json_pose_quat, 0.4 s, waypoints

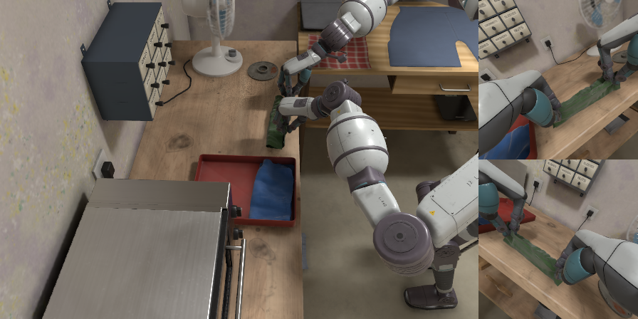R 666 -215 885, 17 19 -97, 96 21 21, 0, tips 17 51 153, 27 62 155, 6 64 156. L 674 -42 895, 17 -19 -97, -96 19 -21, 0, tips 15 -49 152, 26 -62 154, 6 -63 156. Base. Camera 700 984 1855, 9 -67 -74, -100 -9 -4
{"right": {"position": [0.666, -0.215, 0.885], "rotation": [0.008, 0.617, 0.776, 0.130], "gripper": 0.000, "thumb": [0.017, 0.051, 0.153], "index": [0.027, 0.062, 0.155], "middle": [0.006, 0.064, 0.156]}, "left": {"position": [0.674, -0.042, 0.895], "rotation": [0.006, -0.622, 0.773, -0.129], "gripper": 0.000, "thumb": [0.015, -0.049, 0.152], "index": [0.026, -0.062, 0.154], "middle": [0.006, -0.063, 0.156]}, "base": [0.000, 0.000, 0.000]}

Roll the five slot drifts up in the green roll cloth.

{"right": {"position": [0.688, -0.216, 0.887], "rotation": [-0.082, 0.626, 0.773, 0.061], "thumb": [0.024, 0.075, 0.144], "index": [0.028, 0.044, 0.147], "middle": [0.007, 0.053, 0.151]}, "left": {"position": [0.698, -0.040, 0.898], "rotation": [-0.083, -0.631, 0.769, -0.058], "thumb": [0.024, -0.072, 0.144], "index": [0.028, -0.045, 0.147], "middle": [0.007, -0.053, 0.150]}}
